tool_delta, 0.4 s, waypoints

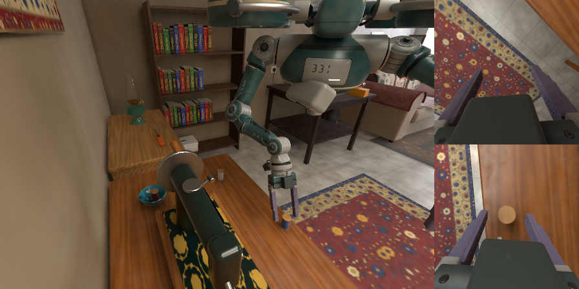R 225 528 476, 12 89 -43, -97 1 -26, 62. L 512 370 294, 0 100 0, -94 0 34, 80. Camera 577, 0 48 87, 100 0 0

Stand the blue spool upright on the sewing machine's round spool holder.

R500500525500500500488 L500500499
